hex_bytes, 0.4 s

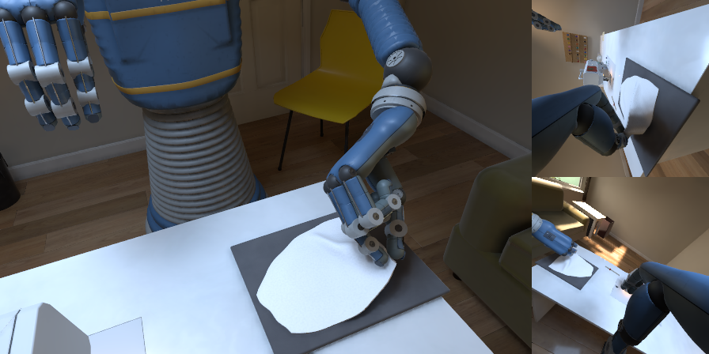R -312 223 566, 0 100 0, 36 0 -93, 154, tips 26 -17 196, 37 167 199, 7 168 200, -22 168 194. L 163 457 401, 24 64 -73, 95 1 33, 0, tips 27 -61 198, 30 -88 200, 11 -70 111, -18 -66 98. Camera 1285, -4 60 80, 100 7 0

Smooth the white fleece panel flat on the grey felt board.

800800800800800800000800800800800800800800800800800800800800801800800800800F2B7FE8768007F378A8037F480985A80181084F
